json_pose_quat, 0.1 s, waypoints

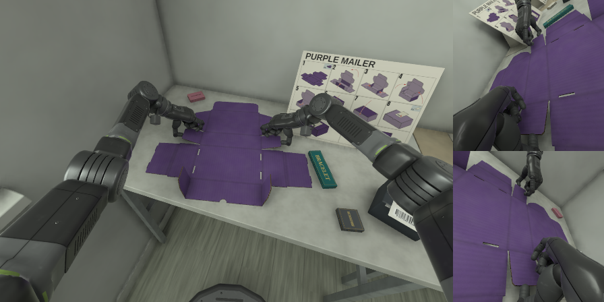R 643 -148 16, 3 6 -100, 47 88 7, 29, tips 16 16 107, 16 78 107, 6 44 74, -10 40 66, -21 39 60. L 662 178 18, 2 -6 -100, -37 92 -7, 30, tips 16 -15 107, 16 -78 107, 6 -44 74, -10 -40 66, -21 -39 59. Base. Head 3 44. Camera 111 4 544, 67 4 -75, 5 -100 0
{"right": {"position": [0.643, -0.148, 0.016], "rotation": [0.009, 0.245, 0.969, 0.034], "gripper": 0.029, "thumb": [0.016, 0.016, 0.107], "index": [0.016, 0.078, 0.107], "middle": [0.006, 0.044, 0.074], "ring": [-0.010, 0.040, 0.066], "little": [-0.021, 0.039, 0.060]}, "left": {"position": [0.662, 0.178, 0.018], "rotation": [0.006, -0.191, 0.981, -0.034], "gripper": 0.030, "thumb": [0.016, -0.015, 0.107], "index": [0.016, -0.078, 0.107], "middle": [0.006, -0.044, 0.074], "ring": [-0.010, -0.040, 0.066], "little": [-0.021, -0.039, 0.059]}, "base": [0.000, 0.000, 0.000], "head": [0.052, 0.768]}

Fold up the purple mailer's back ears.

{"right": {"position": [0.643, -0.146, 0.016], "rotation": [0.009, 0.245, 0.969, 0.035], "index": [0.016, 0.077, 0.107], "middle": [0.006, 0.044, 0.075], "ring": [-0.010, 0.040, 0.067]}, "left": {"position": [0.662, 0.177, 0.018], "rotation": [0.006, -0.191, 0.981, -0.035], "thumb": [0.015, -0.016, 0.107], "index": [0.016, -0.077, 0.107], "little": [-0.020, -0.039, 0.059]}, "head": [0.058, 0.767]}
